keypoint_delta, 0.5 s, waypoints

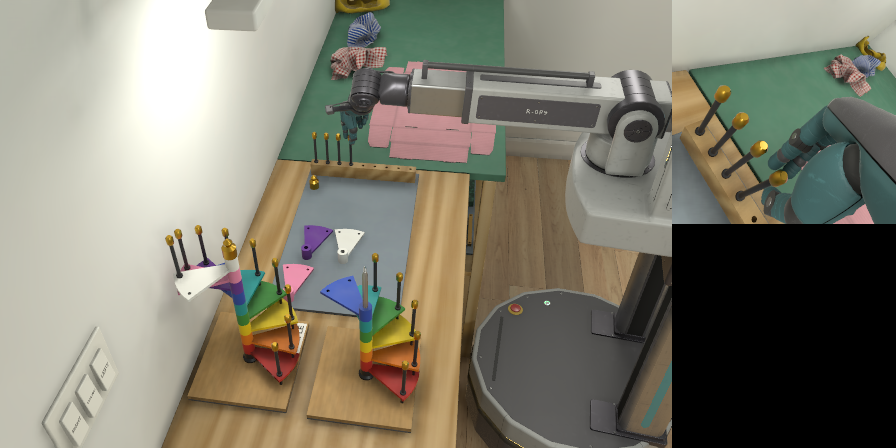R -3 1008 1460, 0 100 -3, -23 3 97, 16, tips 15 32 122, 24 62 123, 6 63 123, -9 32 78, -18 33 70. Base. Camera 1966, -3 67 74, 100 4 0

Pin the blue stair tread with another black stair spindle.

R500500500496500515504500485t500505500i500493498m500493500r500499499l501500500 B500500500
